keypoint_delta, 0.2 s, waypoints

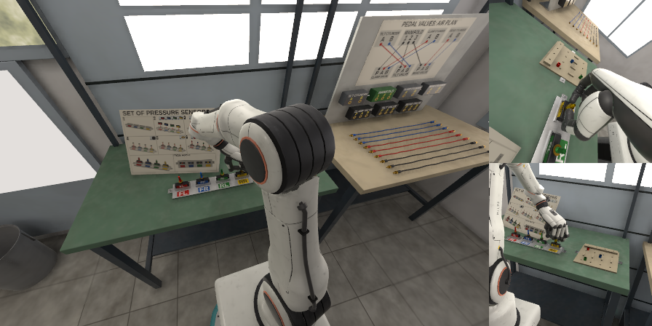R -11 577 546, -1 100 -1, 99 1 15, 6, tips 25 47 154, 26 86 156, 9 63 92, -14 60 82, -32 58 74. Base. Camera 1492, 0 70 72, 100 0 0

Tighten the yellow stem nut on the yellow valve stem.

R501499500507499495492499511t500501500i500500500m500500503r500499502l501499502 B500500500
